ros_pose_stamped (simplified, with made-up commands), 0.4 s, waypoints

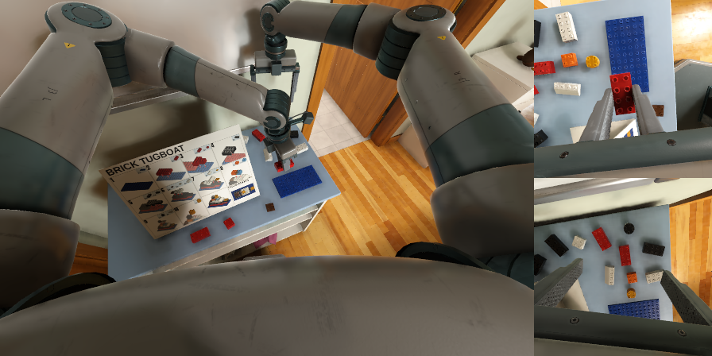R 743 -86 226, 0 0 -100, 0 -100 0, 128. L 492 -98 155, 6 -17 -98, -94 -33 0, 30. Base. Head -5 61. Camera 123 -6 721, 48 -4 -87, -9 -100 0
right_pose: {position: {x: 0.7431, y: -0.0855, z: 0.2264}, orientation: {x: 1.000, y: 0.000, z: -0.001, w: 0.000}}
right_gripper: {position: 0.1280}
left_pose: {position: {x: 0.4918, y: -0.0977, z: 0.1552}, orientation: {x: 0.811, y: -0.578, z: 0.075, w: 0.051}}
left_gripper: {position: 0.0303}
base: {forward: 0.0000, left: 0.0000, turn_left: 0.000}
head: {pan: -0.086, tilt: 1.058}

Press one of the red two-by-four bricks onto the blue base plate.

right_pose: {position: {x: 0.7427, y: -0.0860, z: 0.2267}, orientation: {x: 1.000, y: 0.000, z: 0.000, w: 0.000}}
left_pose: {position: {x: 0.4762, y: -0.1506, z: 0.0547}, orientation: {x: 0.802, y: -0.589, z: 0.084, w: 0.059}}
left_gripper: {position: 0.0000}
base: {forward: 0.0000, left: -0.0001, turn_left: 0.000}
